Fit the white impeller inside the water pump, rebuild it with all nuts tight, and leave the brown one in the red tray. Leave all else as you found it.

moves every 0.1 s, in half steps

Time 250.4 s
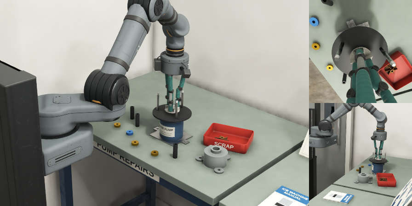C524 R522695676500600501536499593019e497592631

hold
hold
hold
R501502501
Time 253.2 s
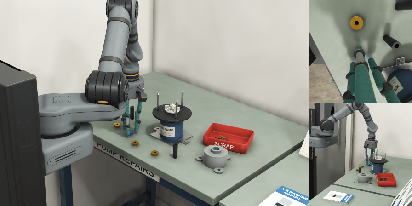C524 R483720678500600500524500597036e479599644

R500516500
R500506500
hold
hold
R500500500500500500480
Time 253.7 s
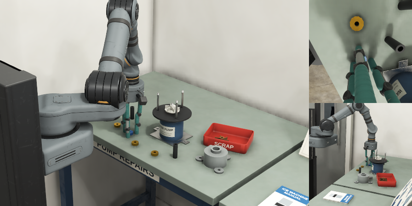C524 R483722678500600500524500597036e479600644

hold
hold
hold
hold
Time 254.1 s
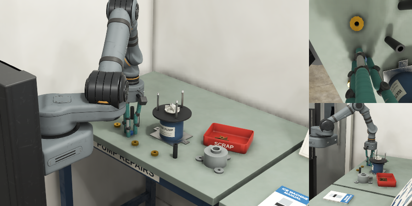C524 R483722678500600500524500597024e479600645

hold
hold
hold
R500498500
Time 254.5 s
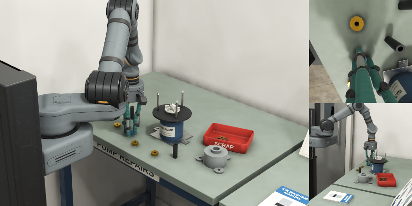C524 R483722678500600500524500597024e479600645

R500490500
R500476500500498500490
R500444500500492500500
R503414500500486500500
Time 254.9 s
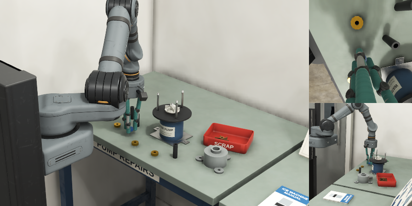C524 R483716678500600500522500598023e479596641

R506392500500482500500
R511384500499482499500
R521382501497482500500
R530384500497482500500
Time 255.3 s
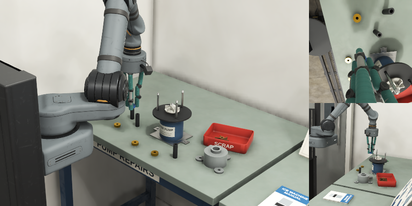C524 R486691677500600501509499600023e478584630

R547390499499482501500
R562404497500482500500
R582432497500480500500
R596464496499480499500
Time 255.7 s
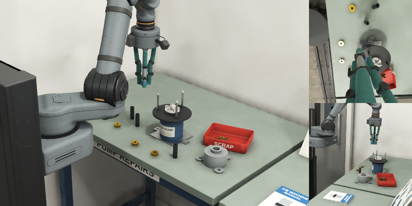C524 R499671677500600501495499600023e482579623

R605508496499482499500
R602544496500482500500
R579564497501482499500
R552568496503484497500
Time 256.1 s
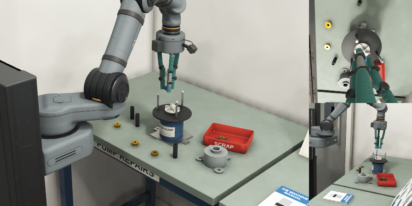C524 R519678676499600500481500598023e493585627

R524552498501490496500
R506532500501496499500
R500516500
R500510500500500500500
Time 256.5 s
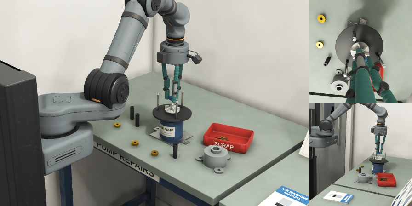C524 R522685675500600500476500597023e495588629

hold
hold
hold
hold
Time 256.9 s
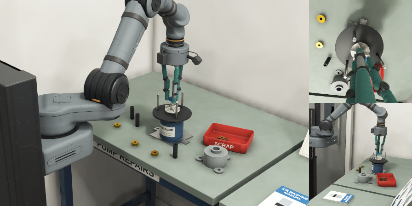C524 R522686675500600500476500597023e495589629

R501506501
R501514501
R501516501
R500514500
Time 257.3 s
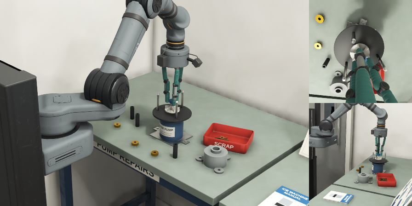C524 R522689676500600500476500597023e496589630

R499508499
hold
hold
R501502499500550500500e503506497
R501502499500600500500
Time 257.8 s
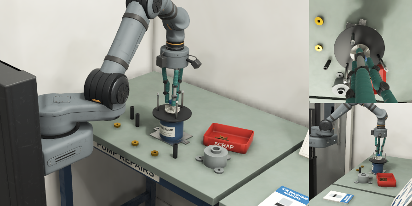C524 R522689676500600500490500600023e496590630

R501502499499618499500
R500502500499620499500
R501502499500620500500
R501502499499620501500
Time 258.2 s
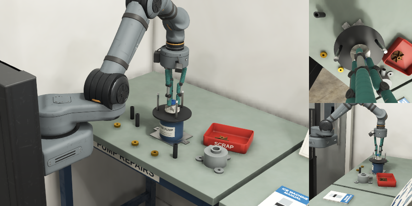C524 R522689676500600501571499570023e496589630

R500502500497620500500
R500502500497620500500
R500502500497620500500
R500502500497618500500e500502497
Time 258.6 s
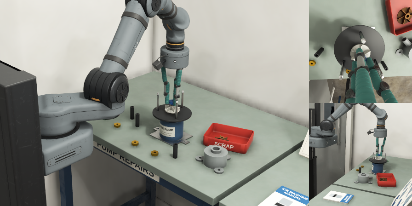C524 R522689676500600500599500488023e495589631

R500502500499620501500
R500502500499620501500
R500502500499618501500
R500502500499620501500
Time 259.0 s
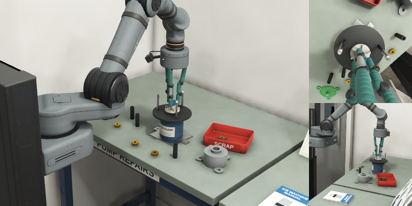C524 R522689676500600501552500415023e495588631

R499502501499620501500
R499502501499620501500
R499500501499620501500
R499500501499620501500
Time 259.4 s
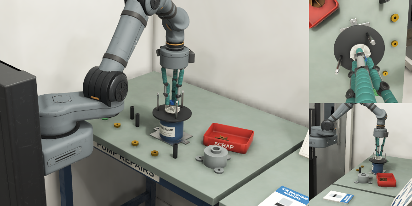C524 R522689675501600501465501406023e495587632

R501500501499620501500
R501500501499618501500
R501500501499618501500e501502501
R501500501499618501500
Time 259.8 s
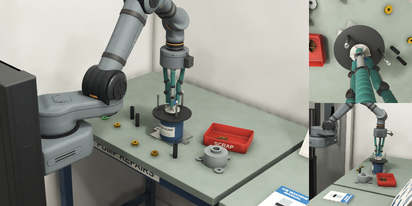C524 R522689675500600500405501469023e494587633

R501500501499618501500
R501500501499612501500
R501500501500568500500
R501500501500524500500
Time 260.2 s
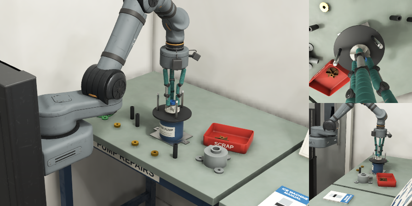C524 R522689676500600500409500541023e494586633

hold
hold
R501500501500500500511
R501500501500492500500
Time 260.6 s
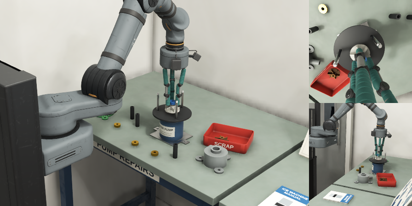C524 R522689676500600500410500543025e494586633

R501500501500450500500
R500500500500404500500
R499500499500384500500
R500500497500382500500
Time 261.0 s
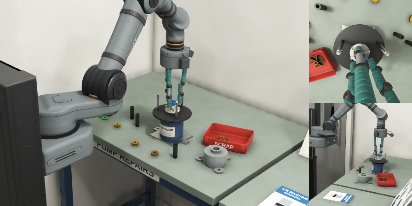C524 R522689676501600500401501485034e494587633

R500500500500382500500
R500500500501382501500
R500500500501382501500
R500500500500380500500
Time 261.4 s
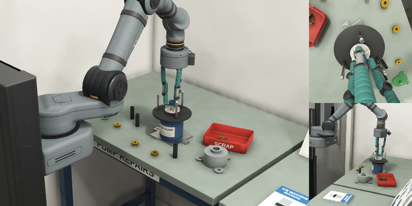C524 R522689676500600500450500413034e495587632

R500500500500382500500
R500500500500382500500e505508491
R500500500501382501500
R500500497501382501500
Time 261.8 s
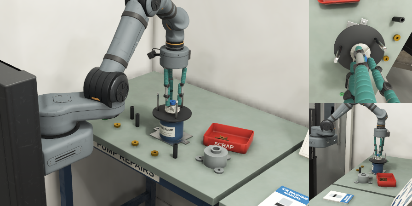C524 R522689676500600500537500407035e495589631

R500500500500380500500
R499500501500382500500
R500500500500382500500
R501500499501380501500
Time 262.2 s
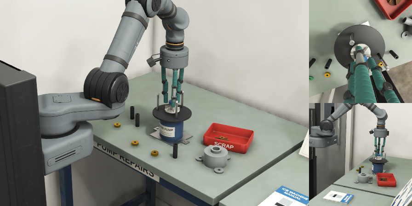C524 R522689676500600500596500471034e495589631

R500500500501380501500
R500500500500382500500
R501500501500382500500
R500500500500382500500
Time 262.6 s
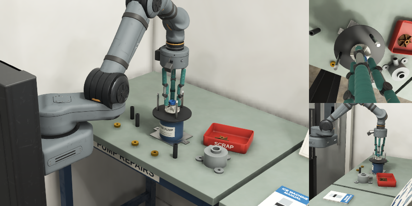C524 R522689676500600500582500557034e496589630

R500500500500382500500
R500500500500382500500
R500500500500382500500
R500500500501390501482
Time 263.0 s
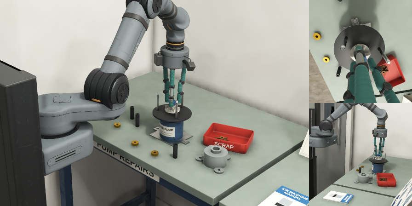C524 R522689676500600500507500600034e496590630

R500500500501432501500
R500500500500484500500
R500500500499546499500e500504497
R500500500499594499500
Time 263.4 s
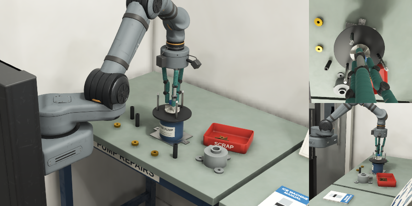C524 R522689676500600500492500600024e496590630

R500500500500616500500
R500500500500620500500
R500500500500618500490
R500500500500620500500
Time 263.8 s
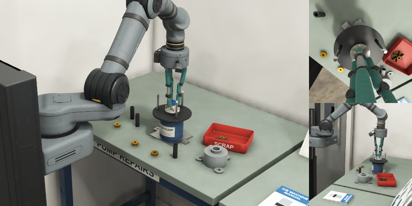C524 R522689676500600500571500570024e496590630

R500500500500620500500
R500500500500620500500
R500500500497620500500
R500500500497620500500
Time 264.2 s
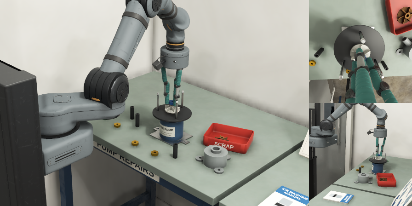C524 R522689676500600500599500487023e496589631

R500500500499620501500e501502499
R500500500500620500500
R500500500499618499500
R500500500499620501500
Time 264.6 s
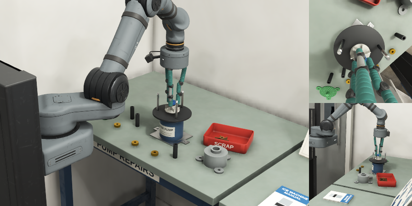C524 R522689675500600500552500415023e495588631

R501500501499620501500
R501500501499620501500
R501500501499620501500
R501500501497618500500
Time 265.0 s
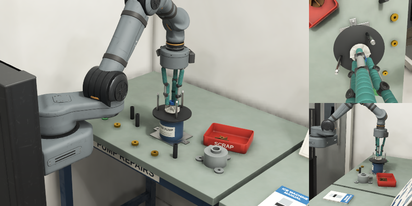C524 R522689676500600500465500406023e495588632

R501500501497620500500
R501500501500620500500e500500500
R501500501499620499500
R501500501499620499500
